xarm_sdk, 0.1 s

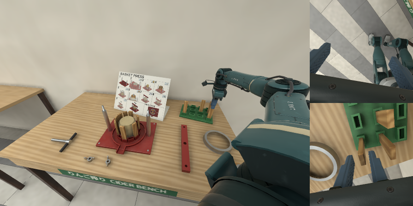R 370 -696 137, 0 0 -100, 57 -83 0, 28. L 363 327 391, -1 -1 -100, -15 -99 1, 110. Base. Head -35 34. Camera 102 -51 555, 68 -48 -56, -58 -82 0
right.set_servo_cartesian([369.6, -695.8, 137.5, -180.0, -0.2, 34.4])
right.set_gripper_position(216)
left.set_servo_cartesian([363.5, 326.6, 391.4, 179.5, 0.4, -8.4])
left.set_gripper_position(850)
base.move(0.0, 0.0, 0.0)
head.move(-35.1, 34.0)

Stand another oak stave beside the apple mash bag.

right.set_servo_cartesian([369.8, -695.9, 133.2, -180.0, -0.2, 34.4])
left.set_servo_cartesian([363.4, 326.6, 391.4, 179.5, 0.4, -8.5])
base.move(0.0, 0.1, 0.0)
